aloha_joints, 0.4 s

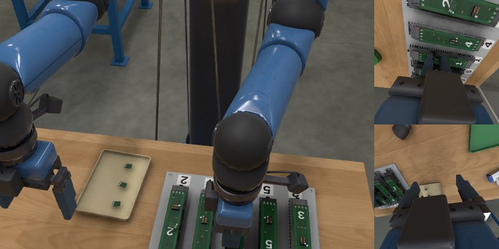R joints -4 31 74 0 -105 4, 613 -177 991, 0 0 -100, 0 -100 0, 94. L joints -11 21 74 0 -96 -76, 558 123 910, 0 0 -100, -100 -5 0, 20. Torso joints 798. Camera 931 129 1519, -70 -15 -70, -20 98 -1
[-0.193, 0.375, 1.298, -0.003, -1.673, -1.323, 0.22, -0.073, 0.538, 1.288, 0.000, -1.827, 0.074, 1.00, 0.798]

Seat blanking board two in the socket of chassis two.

[-0.194, 0.373, 1.308, -0.003, -1.681, -1.322, 0.22, -0.073, 0.538, 1.289, 0.000, -1.827, 0.074, 1.00, 0.798]
